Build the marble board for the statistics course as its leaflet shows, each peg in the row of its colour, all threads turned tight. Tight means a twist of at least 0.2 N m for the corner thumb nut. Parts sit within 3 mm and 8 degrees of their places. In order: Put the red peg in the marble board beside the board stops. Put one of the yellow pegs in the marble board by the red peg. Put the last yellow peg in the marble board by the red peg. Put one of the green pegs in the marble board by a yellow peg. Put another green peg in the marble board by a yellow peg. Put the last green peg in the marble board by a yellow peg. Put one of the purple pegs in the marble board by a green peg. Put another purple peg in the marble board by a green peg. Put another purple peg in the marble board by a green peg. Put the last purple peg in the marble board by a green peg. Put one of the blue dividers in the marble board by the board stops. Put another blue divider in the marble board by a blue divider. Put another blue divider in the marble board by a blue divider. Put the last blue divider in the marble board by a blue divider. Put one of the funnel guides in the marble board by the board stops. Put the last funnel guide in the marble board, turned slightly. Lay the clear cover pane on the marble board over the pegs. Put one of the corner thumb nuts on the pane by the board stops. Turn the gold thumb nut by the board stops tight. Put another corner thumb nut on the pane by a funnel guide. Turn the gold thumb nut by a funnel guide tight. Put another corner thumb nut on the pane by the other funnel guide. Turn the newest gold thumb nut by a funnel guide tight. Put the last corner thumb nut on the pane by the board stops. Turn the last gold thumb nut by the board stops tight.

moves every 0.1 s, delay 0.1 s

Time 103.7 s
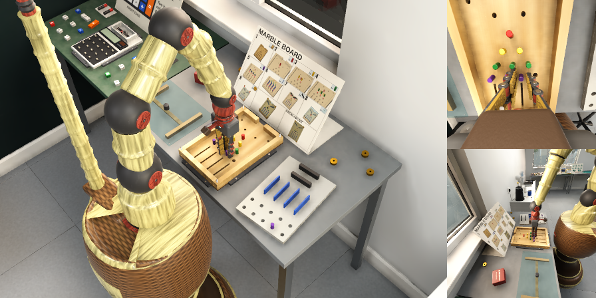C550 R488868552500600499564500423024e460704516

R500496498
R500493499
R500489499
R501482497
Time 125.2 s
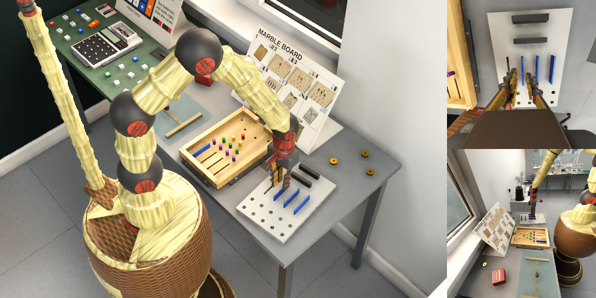C550 R533860508499600501573501432020e479703491

R500506500
R499503500
hold
hold
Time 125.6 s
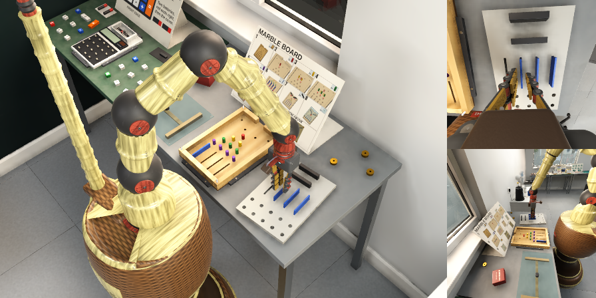C550 R533862508500600500573500432020e480704492

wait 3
R498498500
hold
hold
R499499500
hold
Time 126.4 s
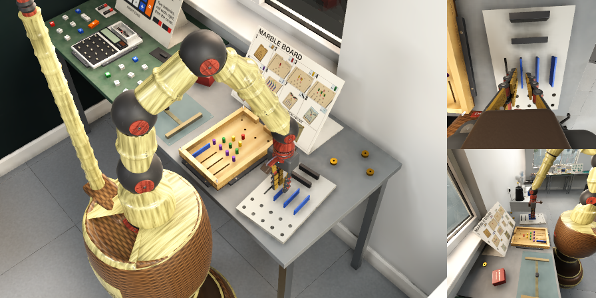C550 R533862509500600500573500432020e480704492

R499500500500500500480
R500507500
R500514500
R500512499
R499504499
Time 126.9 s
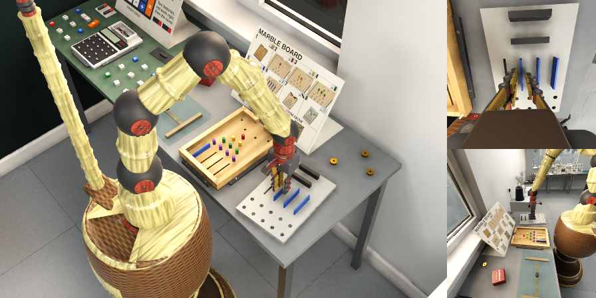C550 R533865509499600500573500432020e483706493

hold
R499498500
hold
hold
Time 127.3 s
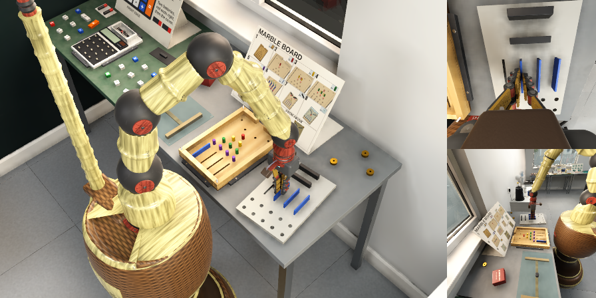C550 R533867509500600500573500432004e484707493

hold
R499498500
R499494500
R498489500
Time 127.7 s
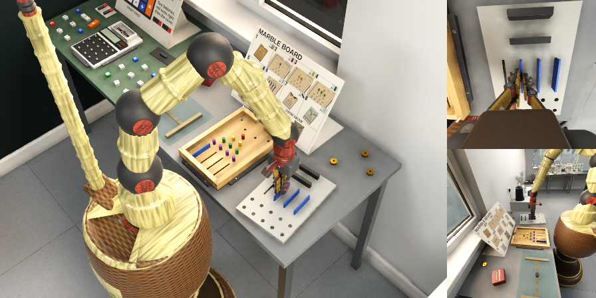C550 R533867509500600500573500432004e484707493

R496481501
R491475505
R479477513500501500500
R465485522500502500500
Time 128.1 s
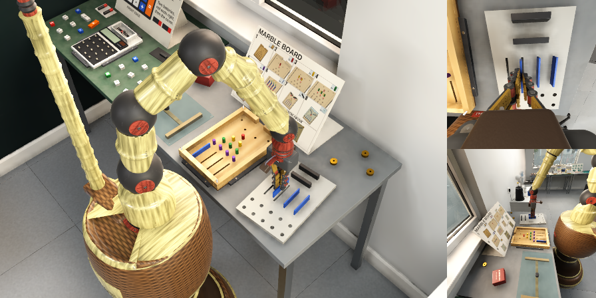C550 R532860510500600500573500432003e478702492

R454492530500502500500
R447497535501503501500
R444499536501503501500
R443499536501503501500
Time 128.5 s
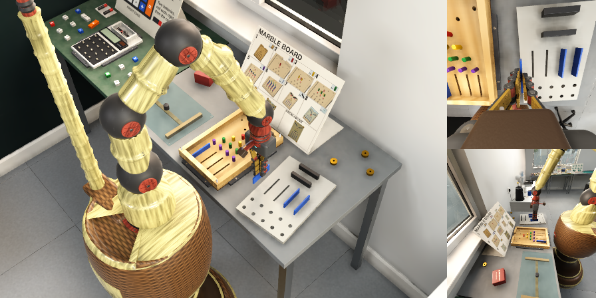C550 R513856522501600499570499429004e465697495

R443499537501503501500
R444499537502503502500
R445499535502503502500
R450500531502503502500
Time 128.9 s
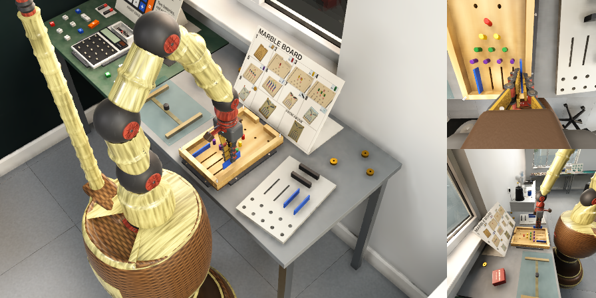C550 R486856540502600499567498425003e450695502

R461503523
R474506516501501502500
R487511508501501502500
R496515502e510509518
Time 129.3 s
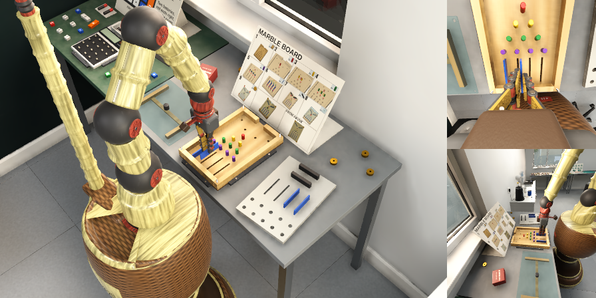C550 R472857549502600499565498424003e447696506

R500513499e510508515
R501508499e506506510
R499504498e503505505
R499501499e502503503
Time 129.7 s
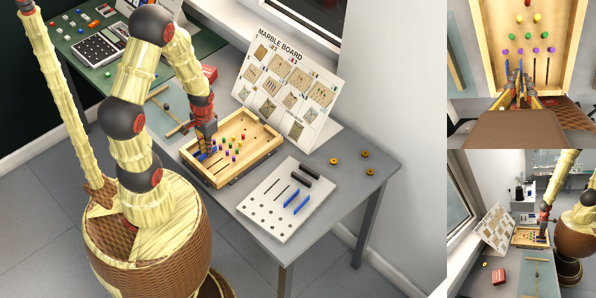C550 R471864549500600500564500424003e450699512

Re502502503
hold
hold
hold
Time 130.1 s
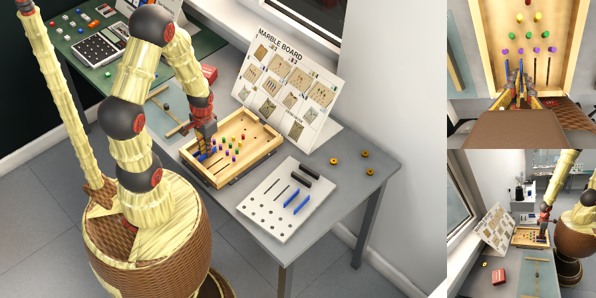C550 R471864550500600500564500424003e450699512

hold
hold
R501498498
hold
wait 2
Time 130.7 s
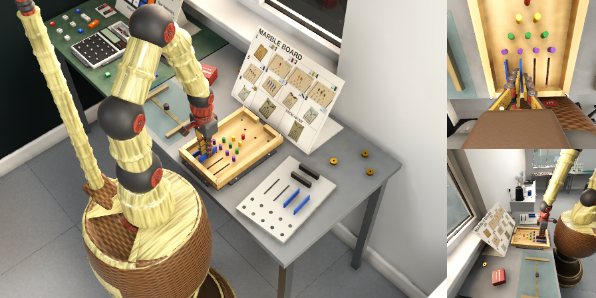C550 R471864549500600500564500424003e450699512

R499499498
R498500497
R498501497
R499503497
R499504498
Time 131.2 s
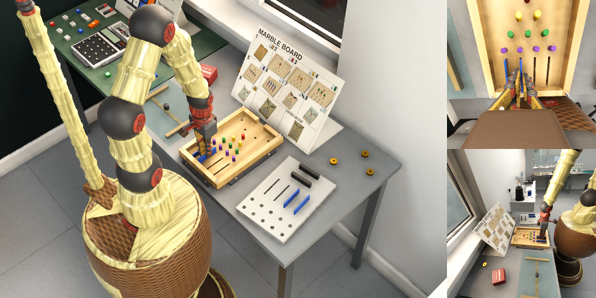C550 R470865549500600500564500424003e450699512

R500504499
R500506499
R500509499
hold
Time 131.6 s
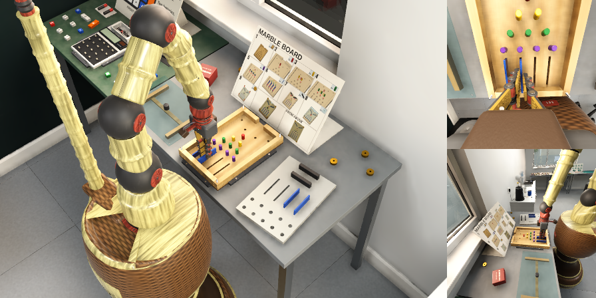C550 R470865549499600499565500424004e451700514

R500509498
hold
hold
R499505497
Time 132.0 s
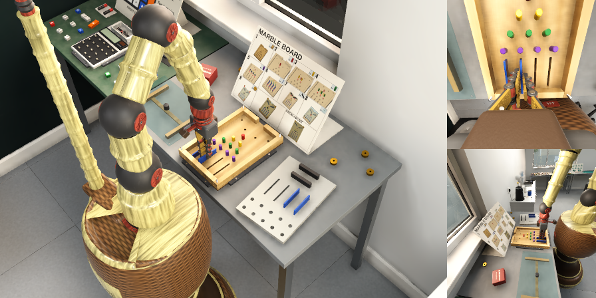C550 R471866549499600499565500424004e451701514

R499502497
R499500497
R499498497
R500498498
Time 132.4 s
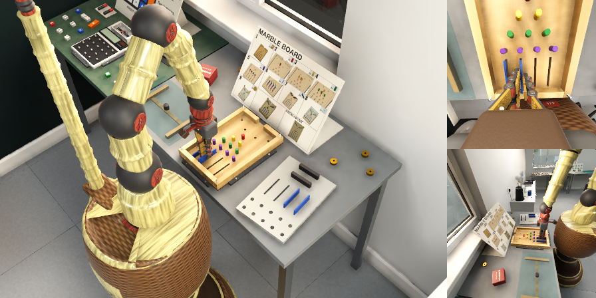C550 R470866549500600500564500423003e450700513

R502498499
R501500499503500497500
R500501498505500493500
R498503497505500493500
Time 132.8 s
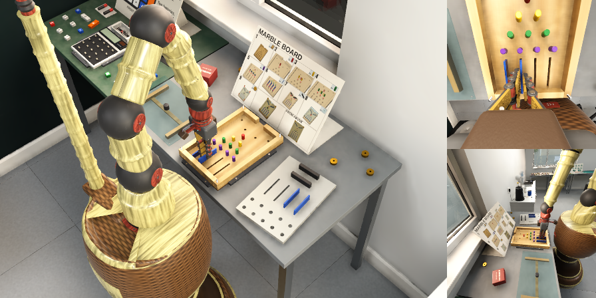C550 R471866549504600504564500423004e449700512

R498505498
R499502498
hold
hold
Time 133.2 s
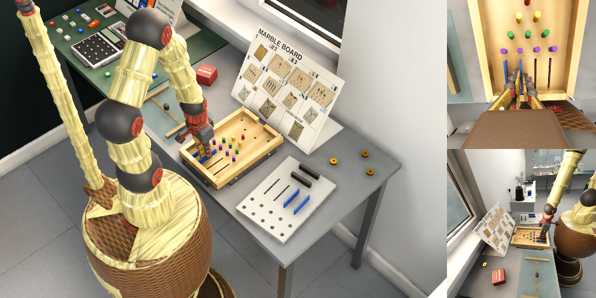C550 R470867549508600506564500424003e448701511

R500500498500500500514
R500499498
hold
hold
hold
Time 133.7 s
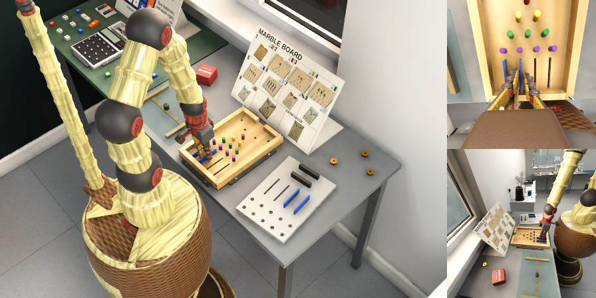C550 R470867548507600506564500424015e448701511

hold
R500497499
R500496499
R500494499
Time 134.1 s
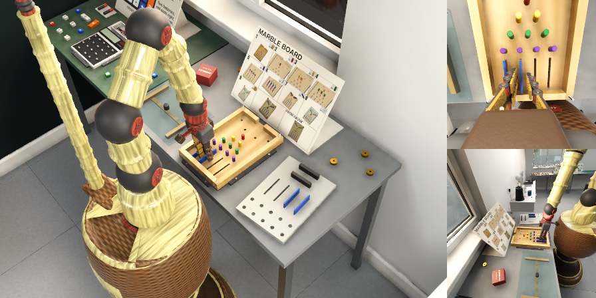C550 R470867548508600506564500424020e448700511

R500490499
R501482498
R505476495
R516479488500499501500
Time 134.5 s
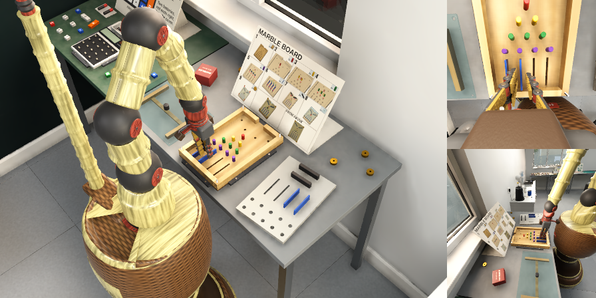C550 R471860548508600506564500424020e445696505

R528485481499498501500
R539493473498498501500
R547497468498498501500
R551499465498498501500
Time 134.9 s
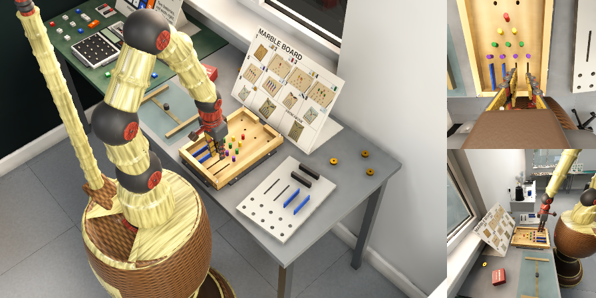C550 R487856538505600505567501426020e452694499

R551499464498498500500
R551499463497498500500
R551499464497498500500
R551499464497497500500
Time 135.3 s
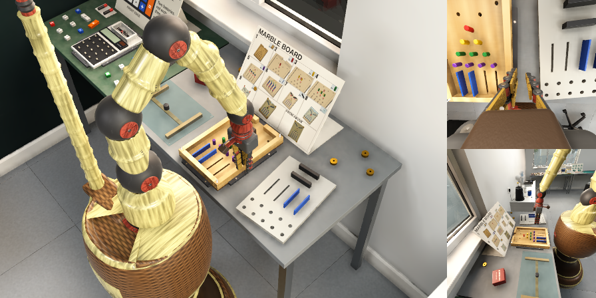C550 R509856523502600504569501428020e463696495

R551499464497497500500
R551500464498498500500
R549500466498498500500
R542501470497498500500
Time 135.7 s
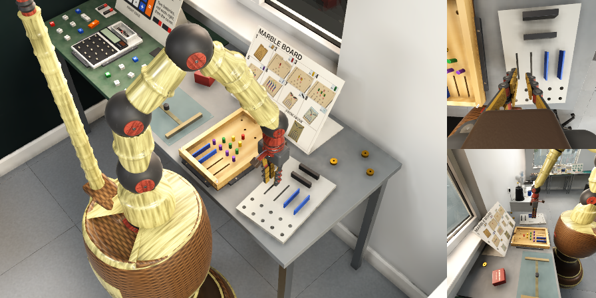C550 R528856510500600503572502430020e473698491

R533503477
R520508486498499499500
R508511493
R501510498
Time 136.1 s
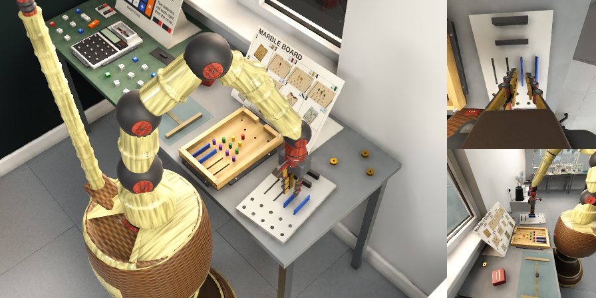C550 R541859501499600501573501432020e483703488

R500506500
R499503500
hold
hold
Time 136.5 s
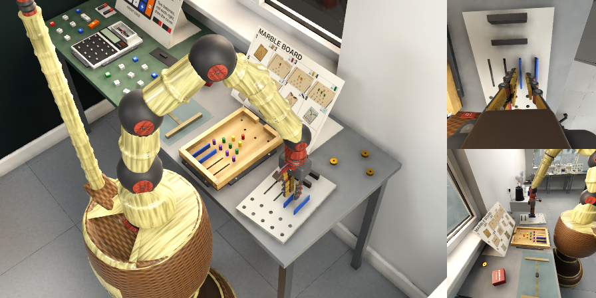C550 R541862501500600500573500432020e486705488

hold
R499498500
hold
R499498501
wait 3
R498507501500500500480
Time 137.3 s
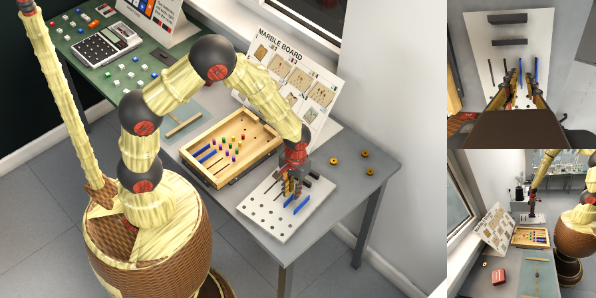C550 R541862501500600500573500432020e485705489

R498515501
R499512501
R499504500
R498499500
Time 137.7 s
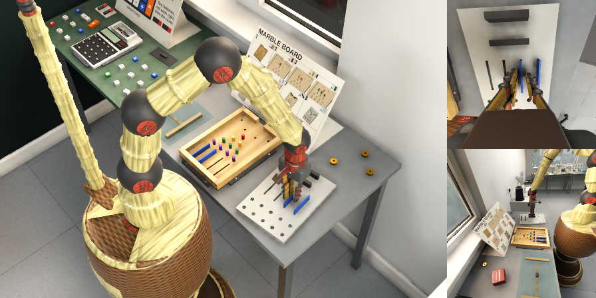C550 R541867502500600500573500432016e489708490

hold
hold
hold
hold
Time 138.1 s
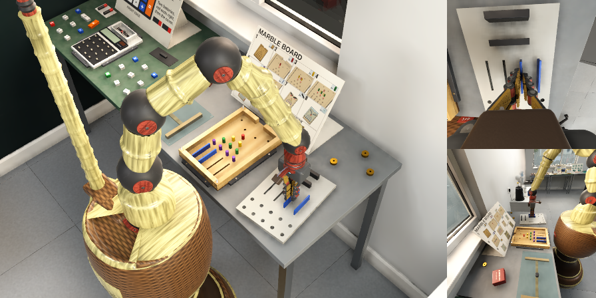C550 R541867502500600500573500432004e489707490

R499498500
R499494500
R498488500
R495480502
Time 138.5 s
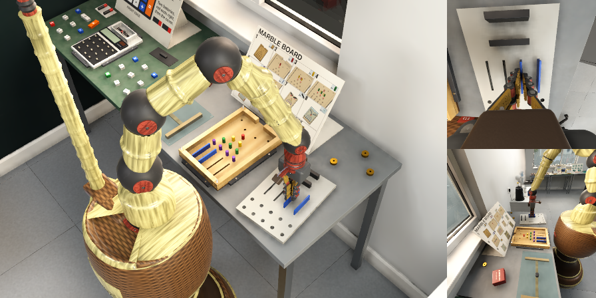C550 R541866502500600500573500432003e488707490

R490475505
R479477513500501500500
R465484522500502501500
R453492530500502500500
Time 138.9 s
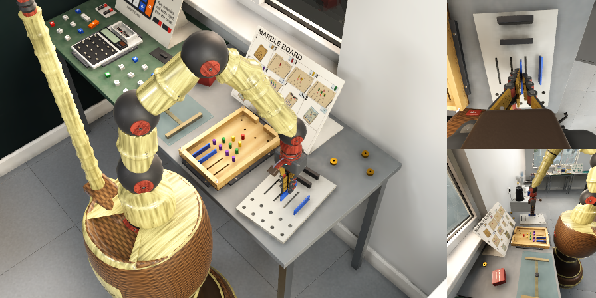C550 R536857505500600500573500431003e480701489

R446497535501503500500
R442499536501503501500
R441499536501503502500
R441499536501503502500
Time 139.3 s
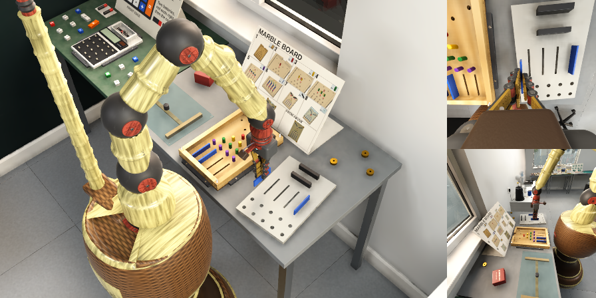C550 R514856519501600499570498428003e466696495

R442499536502503501500
R444499535502503501500
R448500532502503502500
R460502524
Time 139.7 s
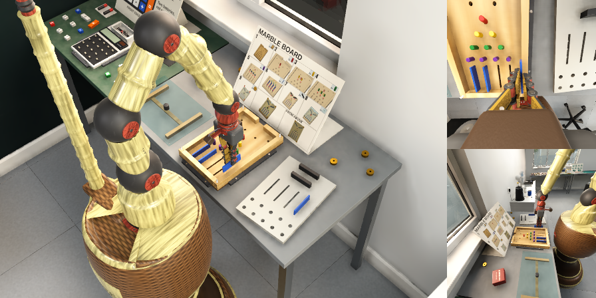C550 R487856536502600499566498425003e451694501

R473506516501501502500
R487512507501501502500
R496515502
R500513500
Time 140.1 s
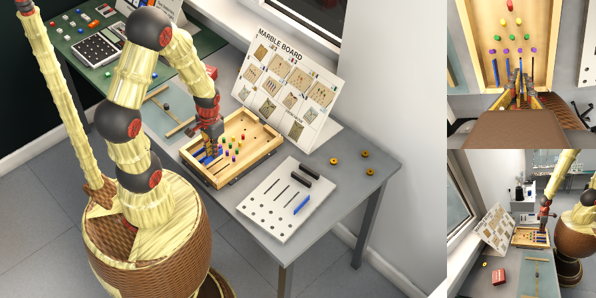C550 R477859542501600499565499424003e450696505

R500508499
R500504499
hold
R500499499
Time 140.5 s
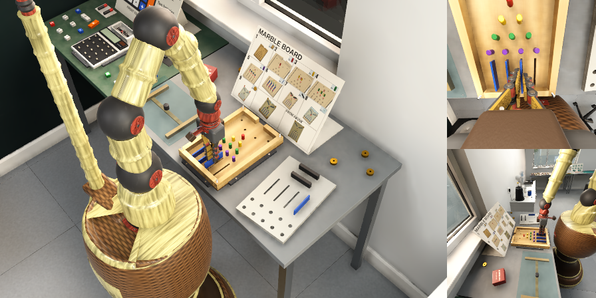C550 R477863543500600500565500424003e453698509

R500499499
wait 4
R500499498
R501499498
hold
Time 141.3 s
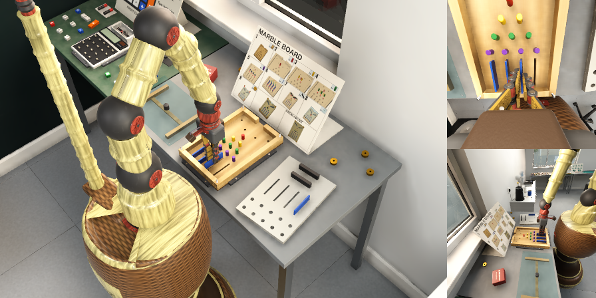C550 R477864542500600500565500424003e453698509

hold
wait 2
R499499498
R499501498
R499503498
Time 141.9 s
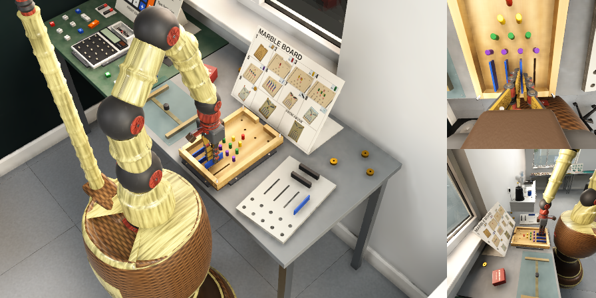C550 R477864542500600500565500424003e453698509

R500504499
R500504499
R499505498
R499505498
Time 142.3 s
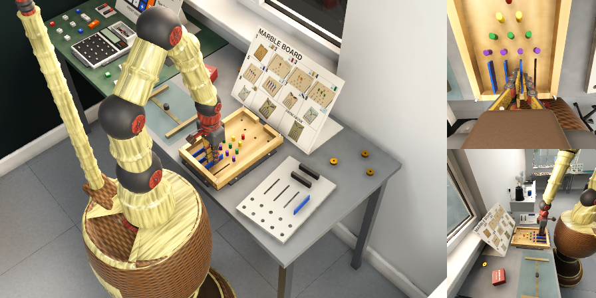C550 R477866542500600500565500424003e454700511

hold
hold
R500502498500500500514
R500501498
hold
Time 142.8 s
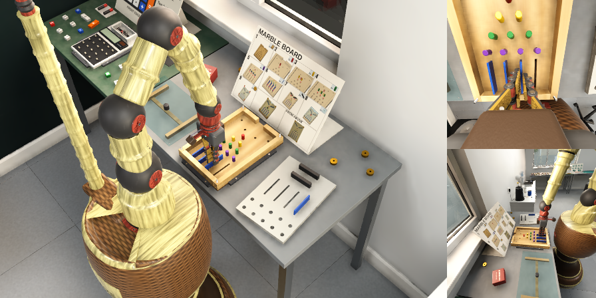C550 R477867542500600500565500424003e455700511

hold
hold
hold
R499497499
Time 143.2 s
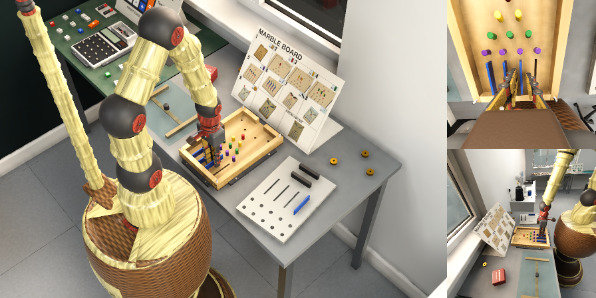C550 R477868542500600500565500424020e455701512

R499496499
R500493499
R501489499
R502482497
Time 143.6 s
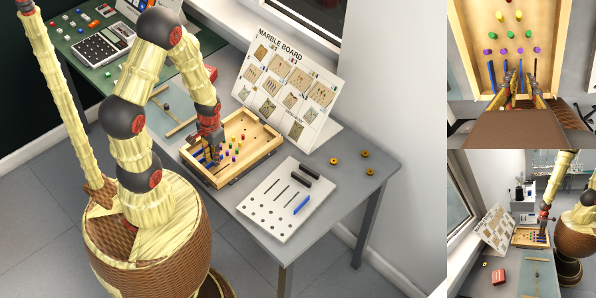C550 R476866542500600500565500424020e454700511

R506476494
R516478488500499500500
R528485481
R541492473500498500500
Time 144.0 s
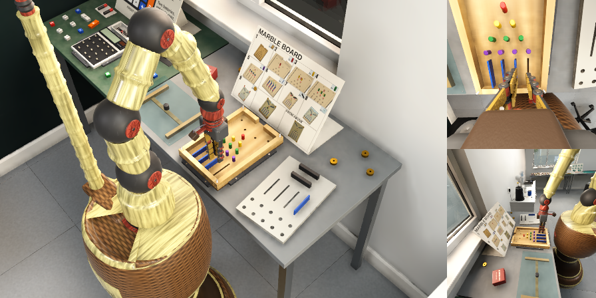C550 R483857537500600501565501424020e452695501

R549497468
R551499464499498499500
R552499463498497499500
R552499464498497499500
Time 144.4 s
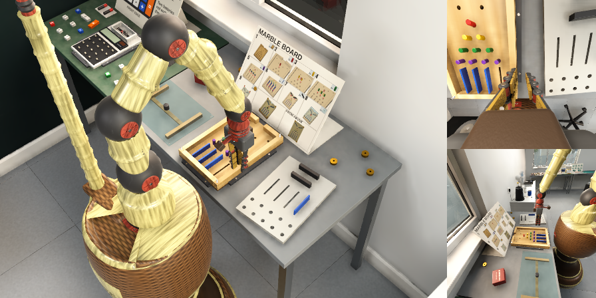C550 R505856523499600501568501427020e462696496

R552500464499498499500
R552499464499498498500
R552499464499497498500
R551499464499497499500
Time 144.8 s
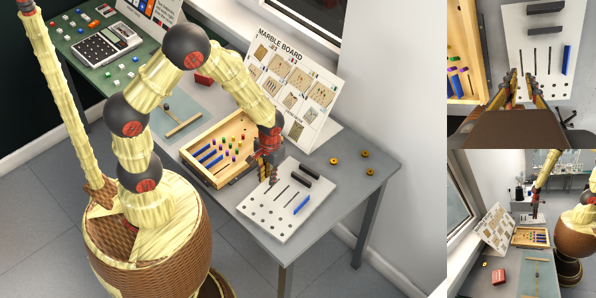C550 R528856509499600502571502429020e474699490

R549500465498498499500
R543501471498498498500
R533503477
R519507486499499499500
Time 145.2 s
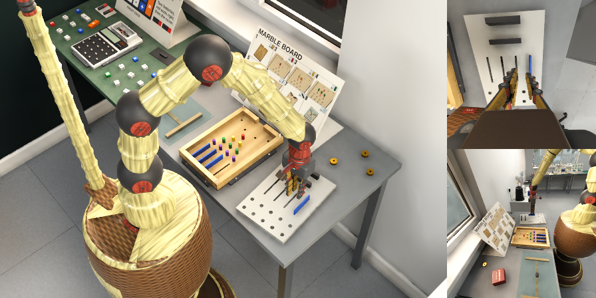C550 R546857496499600501573501431020e485703485

R509511494
R502510498
R499507499
hold
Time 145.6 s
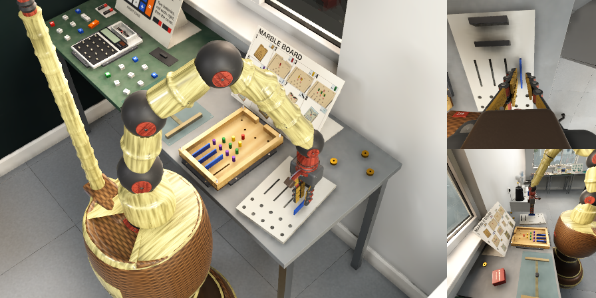C550 R549861494500600500573501432020e489706485

hold
hold
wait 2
R498499501
hold
